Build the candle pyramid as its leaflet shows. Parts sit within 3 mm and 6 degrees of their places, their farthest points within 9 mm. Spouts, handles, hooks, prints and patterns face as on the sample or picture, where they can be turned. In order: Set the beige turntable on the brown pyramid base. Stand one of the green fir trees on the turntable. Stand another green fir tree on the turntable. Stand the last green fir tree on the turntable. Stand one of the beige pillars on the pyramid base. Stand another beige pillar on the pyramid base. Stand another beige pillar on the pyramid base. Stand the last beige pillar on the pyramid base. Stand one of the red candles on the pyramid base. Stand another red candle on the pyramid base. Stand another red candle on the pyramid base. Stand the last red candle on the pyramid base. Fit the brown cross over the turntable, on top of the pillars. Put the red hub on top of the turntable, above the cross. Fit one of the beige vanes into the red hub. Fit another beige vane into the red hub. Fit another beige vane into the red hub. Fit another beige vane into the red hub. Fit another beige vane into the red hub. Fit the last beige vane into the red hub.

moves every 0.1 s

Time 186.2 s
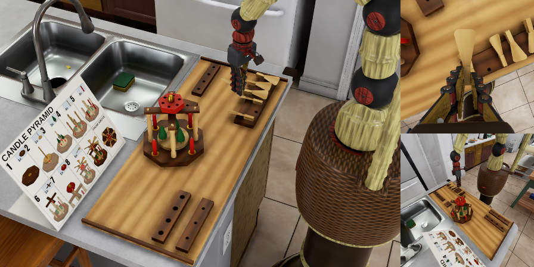C545 R529802620499600501575500566011e577650576

R463476483500518500500
R463477483500518500500
R463476483500518501500
R463476483499518501500
R463476483499518500500
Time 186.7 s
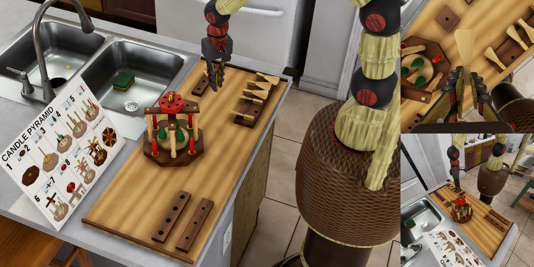C545 R508790611500600501593500537011e572647569

R462477484500518500500
R463477484500518500500
R463477484500518501500
R463477483500518501500
R463479484500518501500
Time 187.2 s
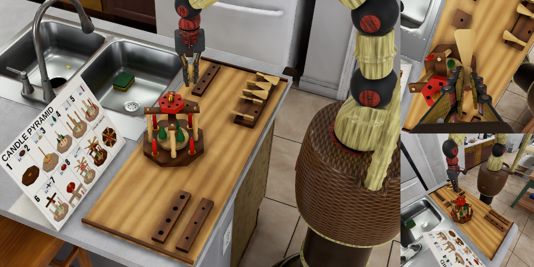C545 R487778602500600502600499504011e565648565

R465486484499517500500
R468495486499515500500
R479505491500511501500
R491510496500508501500
R500507499
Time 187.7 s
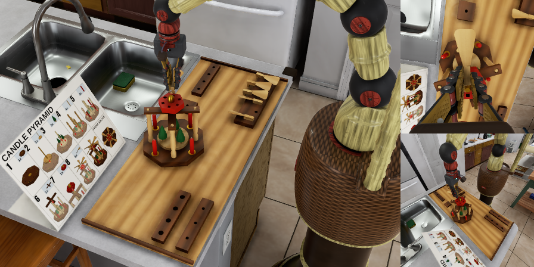C545 R472777596501600501598499479011e556652564

hold
hold
R502499501
hold
hold
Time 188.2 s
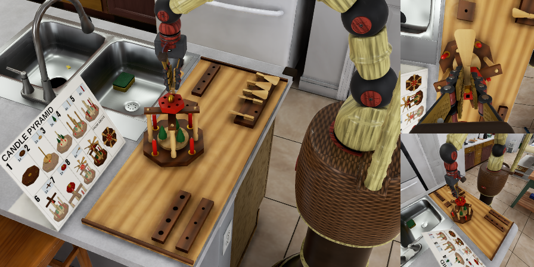C545 R472778596501600501598500478011e555652564

R502498502
hold
hold
R502498501
hold
hold
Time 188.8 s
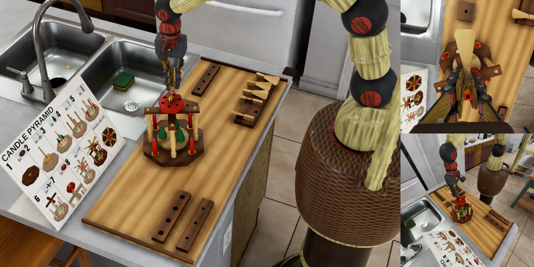C545 R473778597501600501598500478011e556652564

R501504500499501500500
R500508500
R500508500
R501505500
R503505500498500502500
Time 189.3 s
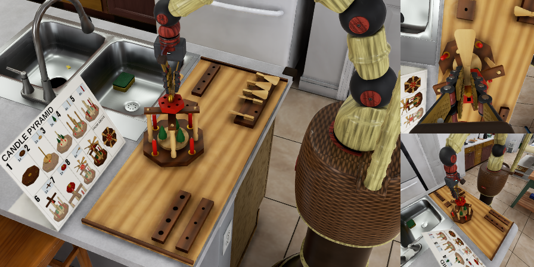C545 R472781597501600500597499477011e554654565

R503506501495500503500
R503507502494500502500
R502509502495500501500
R502510500497500501500
R503510499
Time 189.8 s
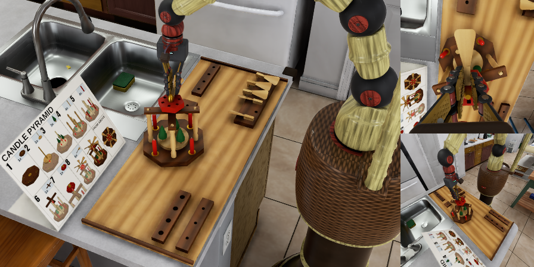C545 R472784597497600492597501478011e554655568

R503509498499500500500
R503507498
R503504499501500499500
R502500499502501499500
R501498499504500499500
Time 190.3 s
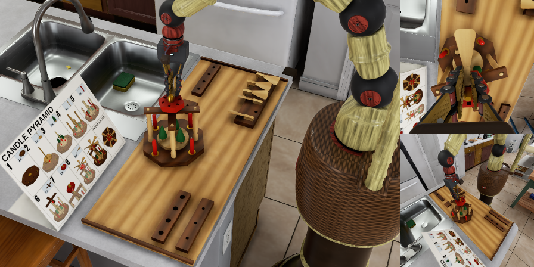C545 R473786597497600492597501477011e553656568

R501497499505500499500
R501497498505500499500
R502497499505500499500
hold
hold
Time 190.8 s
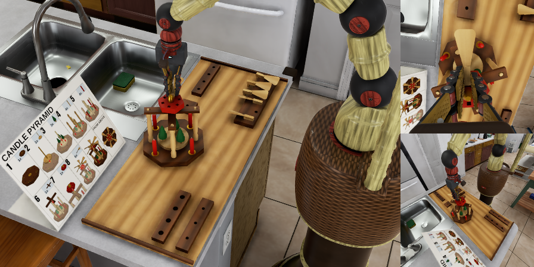C545 R472785597499600500597501477011e553655565

hold
hold
hold
R503498500
hold
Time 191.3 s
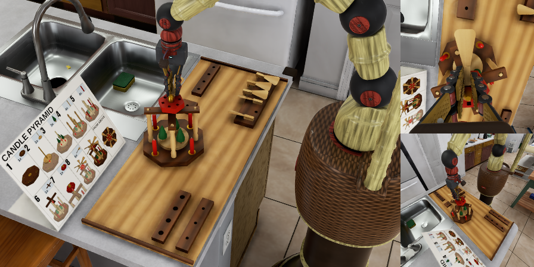C545 R473785597499600500597501477011e554655565

hold
hold
R501498501500500500510
R501498501500500500506
R502498500
R502498500
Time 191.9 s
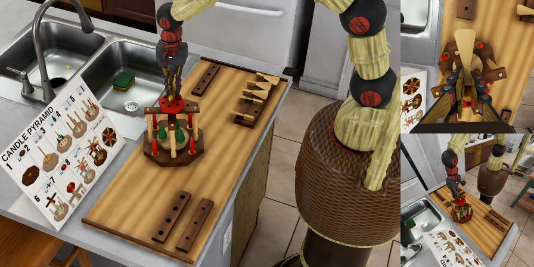C545 R473785597499600500597501477012e554654565

hold
hold
R502497501
R501490501
R502482501500499500509
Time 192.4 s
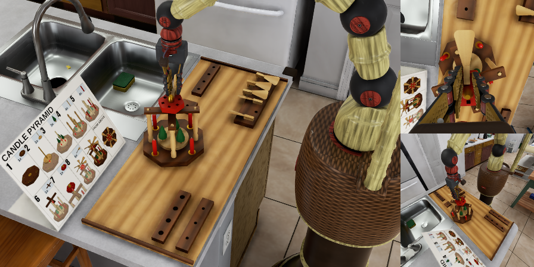C545 R473783597499600500597501477017e554654565

R507477502500495500500
R515478504500491500500
R526489507500487500500
R535502511500484500500
R539512512500482500500
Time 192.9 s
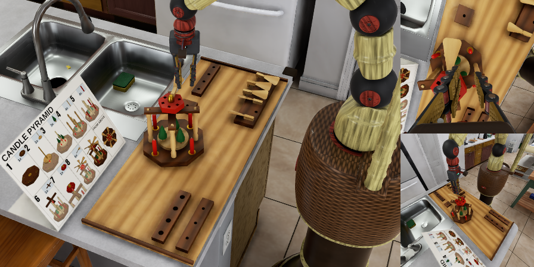C545 R485778600499600501600501499026e563648564

R538516512500482500500
R537519511500482500500
R537519511500482500500
R538519511500481500500
R538518511500481500500
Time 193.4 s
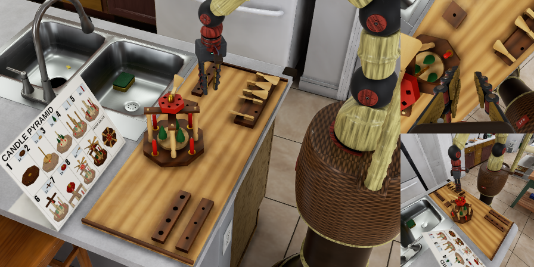C545 R505789606498600500594502534026e571647567

R538519510501482499500
R537519510501482499500
R537519510500482500500
R536518511500482500500
R537520510501482500500
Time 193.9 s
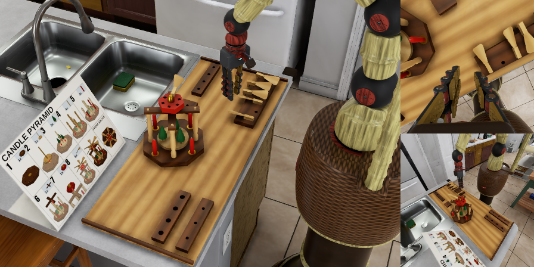C545 R524800611498600500577501563026e576648571

R535523509501482500500
R532526508500482499500
R528529508500482499500
R522533506501482500500
R516534504501483500500
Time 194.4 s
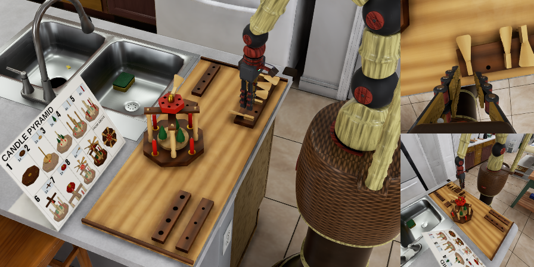C545 R539816615499600500552501585026e576654580

R510527501501486500500
R505518499501491500500
R502508499501496500500
hold
R501498499500500500500
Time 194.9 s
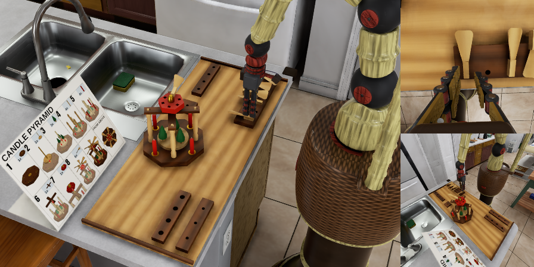C545 R541824616499600500542500591026e573660584

hold
R500499499
hold
hold
hold
R500498498
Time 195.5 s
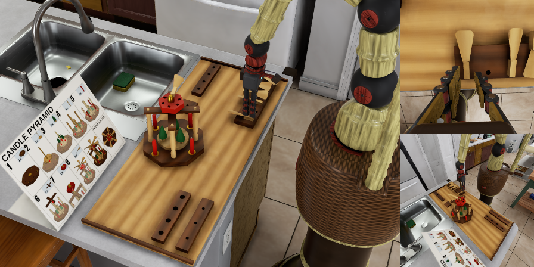C545 R541824616499600500542500591026e572660584

hold
R500499498
hold
hold
R502506499
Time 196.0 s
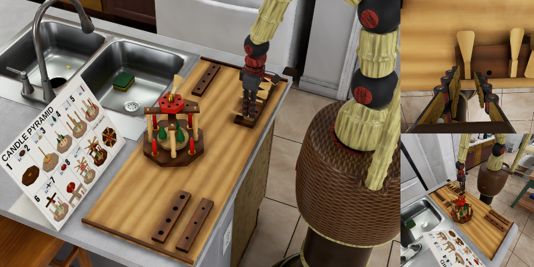C545 R540824615499600500542500591026e572660584

R502514499
R502517499
R500514500
R501508500
R501501499
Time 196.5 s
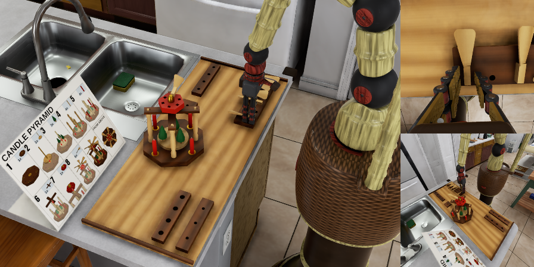C545 R540832615499600500542501591026e569665588

hold
R501498498500500500474
hold
hold
hold
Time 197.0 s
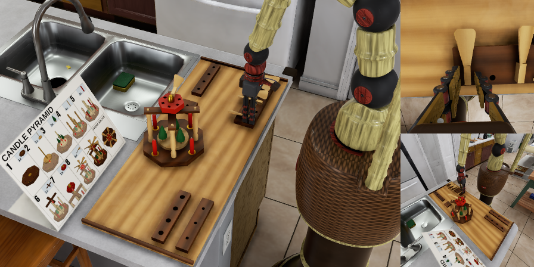C545 R540832615499600500542501591026e569665588

hold
hold
hold
hold
hold
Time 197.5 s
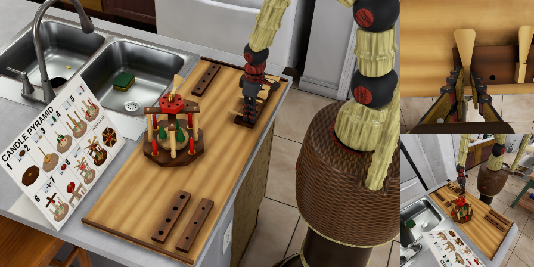C545 R540832615499600500542501591011e569665588

hold
R501497499
R501489500
R501480500
R501469499500501500500
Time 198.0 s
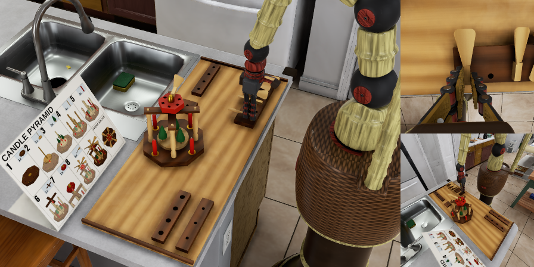C545 R540828615499600500542501591011e571662586

R500460499500502500500
R498451498500503500500
R495446497500504500500
R487446495500505499500
R477450493500504499500
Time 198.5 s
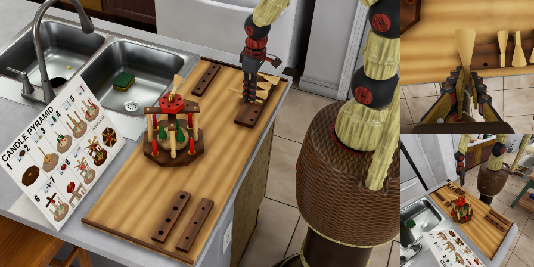C545 R538802614499600501548500588011e582647573

R466458490499504499500
R458465488499504500500
R453472486500504500500
R452476485500504500500
R452478484499504500500
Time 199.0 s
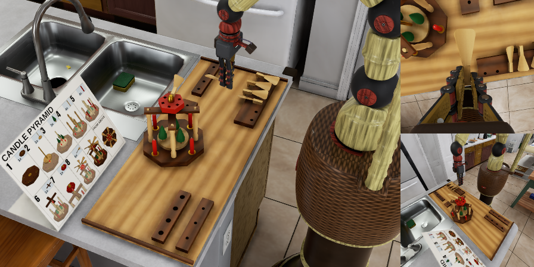C545 R518786609500600501554499584011e578643566

R452477485499504501500
R452478485500504501500
R452478485500504501500
R452478485500504501500
R452479486500505501500
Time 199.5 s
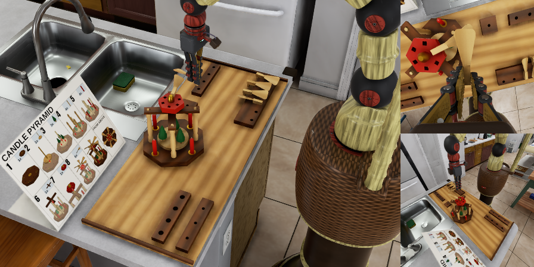C545 R488773600500600501560499580011e567645563

R452483486500505501500
R454490486499504501500
R462504488499503501500
R473517492500503501500
R486522496500502501500
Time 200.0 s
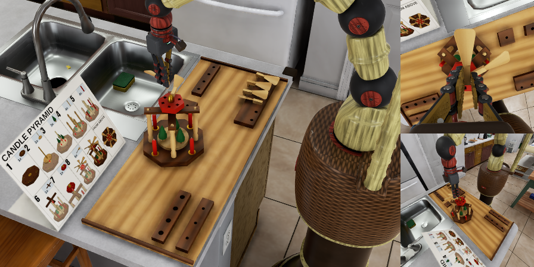C545 R467771594501600501566499575011e553653563

R497518499500501501500
R503509501500501501500
R503502501
hold
hold
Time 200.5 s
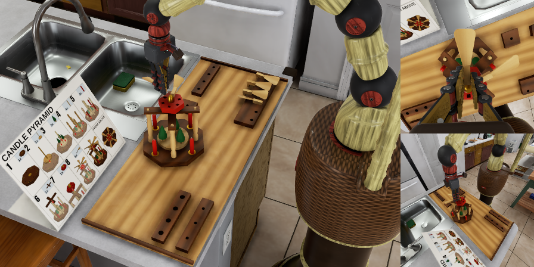C545 R464778594500600501567500574011e550655563

hold
hold
R502498502
R503498502
R503498502
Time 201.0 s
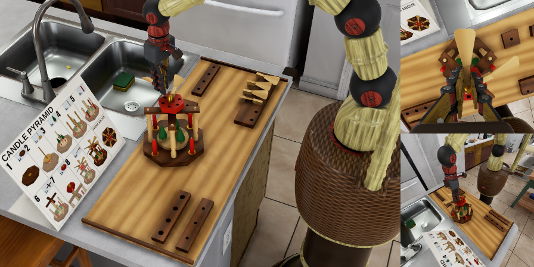C545 R464778594500600501567499574011e550655563

hold
hold
hold
R502503500
R502506499499500499500
R502507499
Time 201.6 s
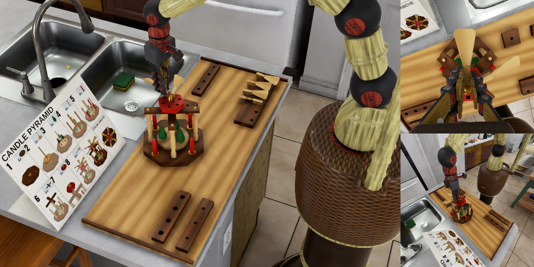C545 R464779594500600501567499574011e550656564

R501505501
R502505501499500499500
R502505501497500499500
R502506501496500498500
R502508501497500497500
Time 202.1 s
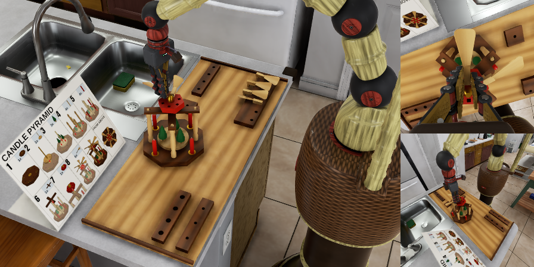C545 R464783594503600497567501574011e547659565

R502509501498500497500
R503510500
R504510499
R504508499
R504503500
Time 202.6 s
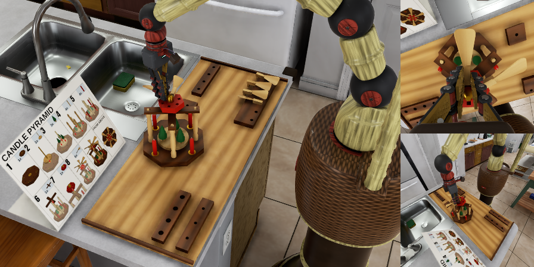C545 R464786594505600495567500574011e545661567

R503500500501500501500
R503498500502500503500
R503497499503500504500
R503496500503501504500
R503496500503501503500
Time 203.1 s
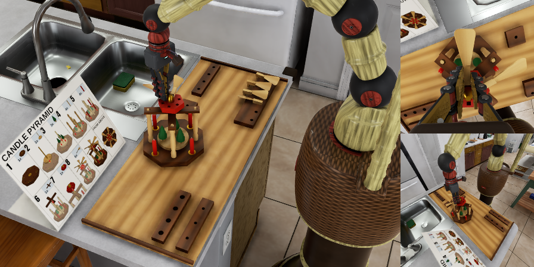C545 R464785594500600499568501574011e548658565

R502497500502500502500
hold
hold
hold
R502498501500500500510
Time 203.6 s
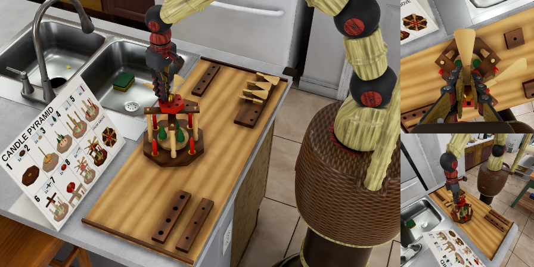C545 R464785594499600501568500574011e549657564

R502498501500500500506
hold
hold
hold
hold
R502494501
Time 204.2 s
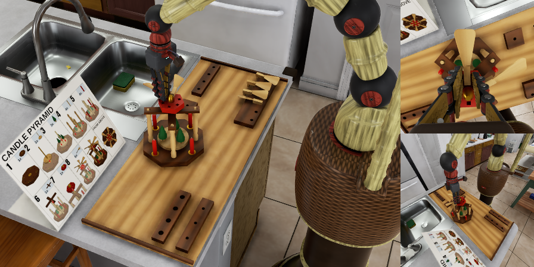C545 R464785594499600501568500574017e549657564

R502486501
R503475502500500500509
R505467503500499500500
R512468510500498500500
R523477520500497500500
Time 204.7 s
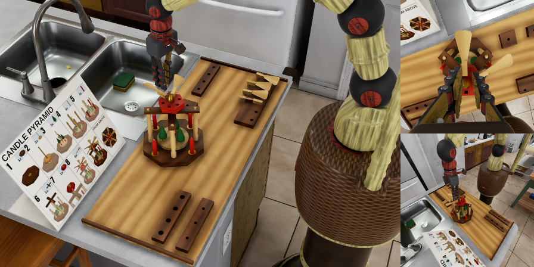C545 R465774595499600501567500574017e555652563

R532491529499496500500
R536505534499496500500
R537515536500497500500
R537518535501497500500
R538519533500496499500
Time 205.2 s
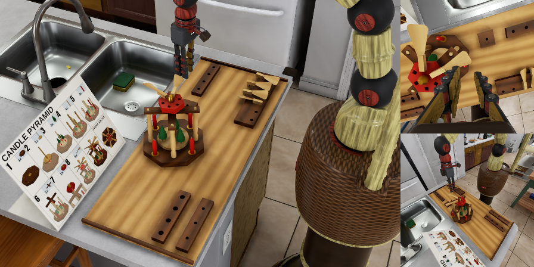C545 R485776613498600500562501579026e564649570

R538519533500496499500
R538519533501496500500
R537519534501496500500
R538519533501497500500
R537519533501497500500
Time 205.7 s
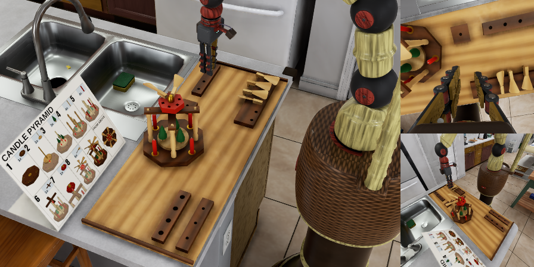C545 R505787631498600500556501583026e569651579

R537518533501496499500
R537519533500496499500
R537520533500496500500
R537519533501497500500
R536519531501497500500
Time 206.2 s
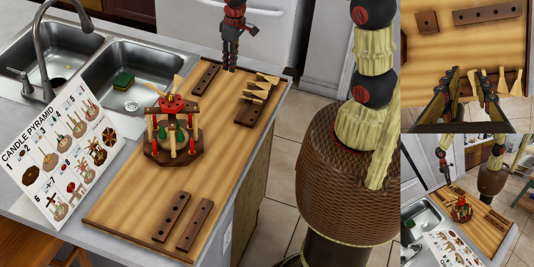C545 R526798649498600499550501587026e574656591

R535519530501496499500
R532523528501496499500
R528527525501497500500
R523531520501497500500
R516533514501497500500
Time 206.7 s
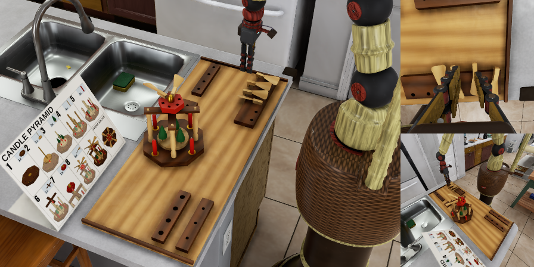C545 R542813664498600499544501590026e578665605

R510530507
R504523502501499500500
R502513499
R501504498501499500500
hold
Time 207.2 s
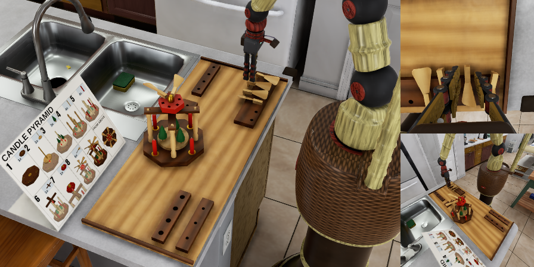C545 R545824666499600500541501591026e577672610

hold
hold
hold
R500498498
R500498497
hold
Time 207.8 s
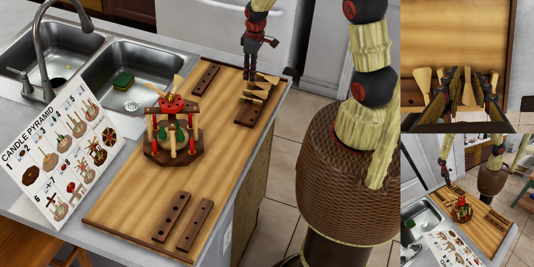C545 R545824666499600500541501591026e577672610

hold
hold
R501506499
R502514500
R502517499
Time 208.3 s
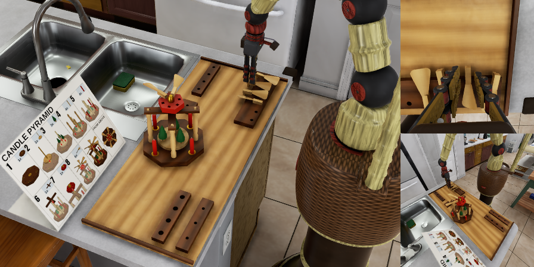C545 R545826666499600500541501591026e576674612

R501513499
R501507498
R501501498501500500500
hold
R501498498500500500474
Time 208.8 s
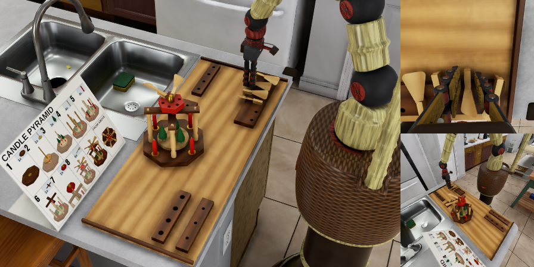C545 R545832666499600500541500591026e575677613

hold
hold
hold
hold
hold
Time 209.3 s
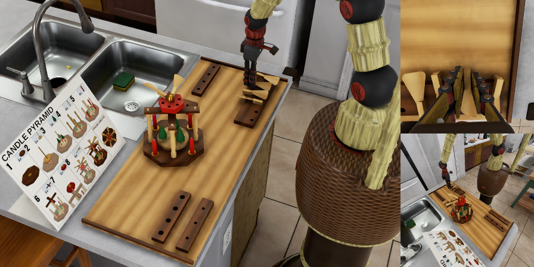C545 R545832666499600500541501591012e575677613

hold
hold
R501496499
R501489499
R500480498
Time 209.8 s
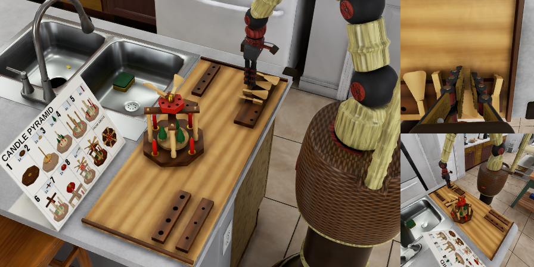C545 R545830666499600500541501591011e576675612

R496471494501498500500
R491466488500494500500
R483465478500492499500
R476467470500491499500
R471471464500490500500
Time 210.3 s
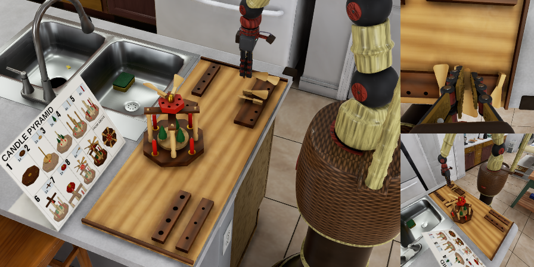C545 R538814658500600501531499595011e575664601

R469474462499490500500
R469476461499490500500
R469477461499490500500
R469478461499490500500
R469477461499490500500
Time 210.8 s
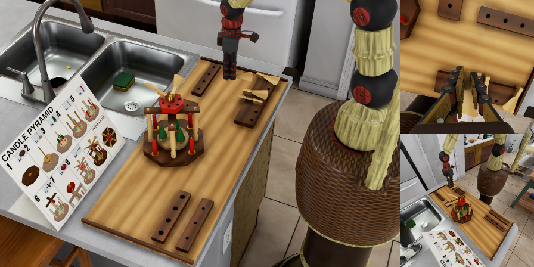C545 R520801638500600501513499599011e571655586

R469477461499490501500
R469477461499490501500
R469478461499490500500
R469477461500490500500
R468477461500490500500
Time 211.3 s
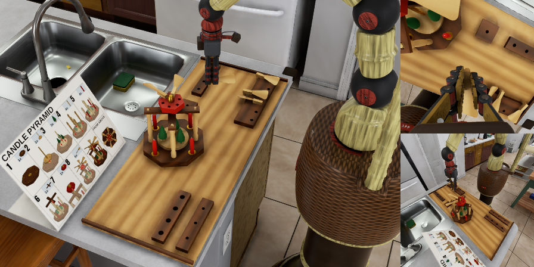C545 R504791619500600501496499600011e568650573

R468477462499490500500
R469478462499490501500
R470479463499490501500
R471481465499491500500
R474485469499492500500
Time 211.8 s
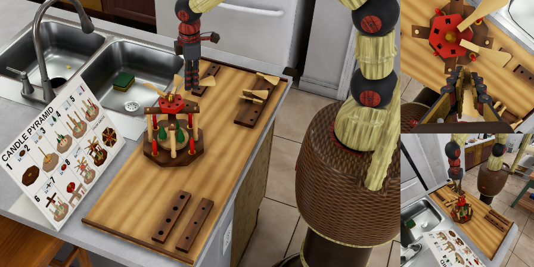C545 R485779597500600501476499597011e564648563

R481494477499494500500
R489500486500496501500
R497502494
hold
hold
